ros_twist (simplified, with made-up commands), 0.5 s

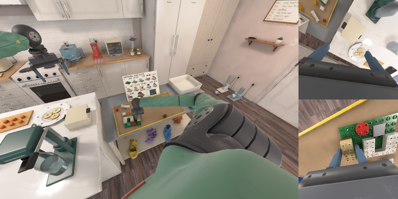R 613 -399 48, 0 0 -100, 52 86 0, 41. L 899 -36 533, 0 0 -100, 0 100 0, 110. Camera 125 -63 847, 52 -51 -69, -70 -71 0

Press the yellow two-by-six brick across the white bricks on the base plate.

right_twist: {linear: {x: 0.013, y: -0.013, z: 0.060}, angular: {x: 0.00, y: 0.00, z: 0.00}}
right_gripper: {position: 0.038}
left_twist: {linear: {x: -0.001, y: 0.000, z: 0.000}, angular: {x: 0.00, y: 0.00, z: 0.00}}
left_gripper: {position: 0.110}
